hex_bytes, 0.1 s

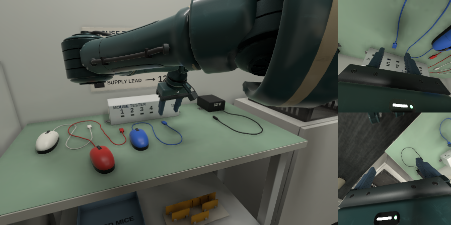R 375 -35 562, 0 100 0, -98 0 17, 110. L -3 255 690, -19 91 37, -88 1 -47, 55. Base. Camera 327, 0 36 93, 100 0 0

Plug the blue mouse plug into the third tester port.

800800800800800800000803802812800800800ACB800800800
